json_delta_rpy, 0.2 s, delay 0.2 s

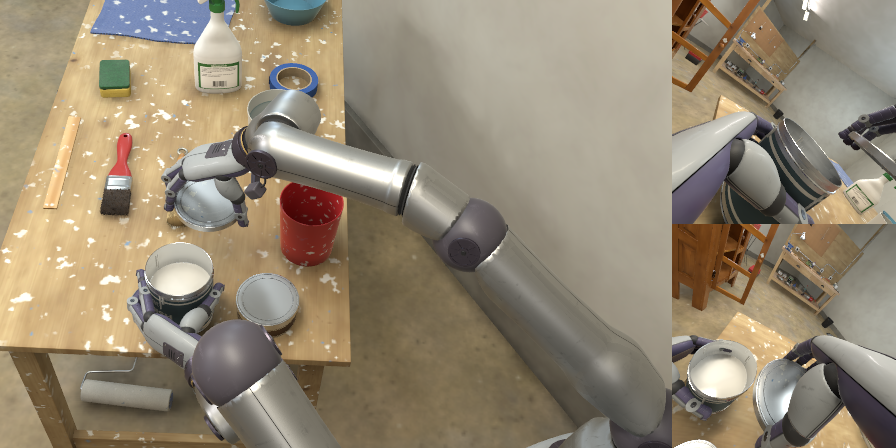R 696 65 201, 1 0 -100, 81 59 1, 105, tips 17 -8 136, 28 114 136, 6 114 138, -17 112 135. L 656 148 100, 74 -66 -16, -67 -74 -2, 106, tips 17 11 136, 29 -117 137, 6 -107 138, -17 -109 135. Camera 27 470 1108, 44 -47 -76, -63 -77 11

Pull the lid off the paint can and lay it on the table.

{"right": {"position": {"x": 5.2, "y": -9.7, "z": -44.6}, "rotation": {"roll": 0.0, "pitch": 0.1, "yaw": 0.7}, "grip": 0.86, "thumb": {"thumb_x": -0.5, "thumb_y": -0.9, "thumb_z": 0.0}}, "left": {"position": {"x": 0.0, "y": -0.1, "z": 0.0}, "grip": 0.86, "ring": {"ring_x": 0.0, "ring_y": 1.4, "ring_z": 0.6}}}
